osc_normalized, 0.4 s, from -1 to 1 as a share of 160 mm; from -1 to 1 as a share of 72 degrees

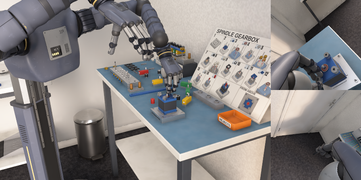R 560 -183 383, 0 0 -100, 100 0 0, 96, tips 15 -12 123, 21 106 124, 4 106 125, -13 107 122, -28 104 102. L 495 228 109, -1 0 -100, -80 60 0, 7, tips 14 -35 124, 24 -56 126, 6 -58 125, -10 -42 56, -22 -42 51. Base. Camera 939 -806 575, -47 80 -38, 87 49 -5

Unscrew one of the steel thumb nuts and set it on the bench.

[0.000, 0.000, 0.000, 0.000, 0.000, 0.000, -1.00, 0.000, 0.000, 0.000, 0.000, 0.000, 0.000, 0.000, 0.000, 0.000, 0.000, 0.000, 0.000, 0.000, 0.000, 0.000, 0.001, -0.003, 0.003, 0.004, -0.001, 0.429, 1.00, 0.000, 0.000, 0.000, 0.000, 0.000, 0.000, 0.000, 0.000, 0.000, 0.000, 0.000, 0.000, 0.000, 0.000, 0.000, 0.000, 0.000, 0.000]
